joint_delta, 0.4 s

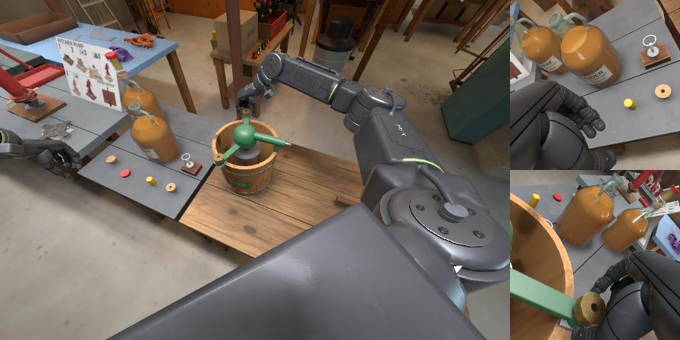R joints 75 48 -73 73 98 -58 -32, 628 -243 269, 1 2 -100, 64 77 2, 22, tips 12 15 105, 15 62 106, 5 37 58, -9 35 52, -18 34 47. L joints 109 58 -114 90 99 -59 5, 561 299 313, -22 8 -97, -88 42 23, 23, tips 13 -21 105, 18 -56 106, 4 -57 106, -11 -57 103, -23 -59 92. Torso joints 753. Base. Camera 118 -31 691, 50 -25 -83, -44 -90 0

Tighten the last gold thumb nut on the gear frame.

R500500500500500500500484t488512499i511488498m500500499r500500500l500500500 Lt500500500m499500500r500499500l500500500 B500500500
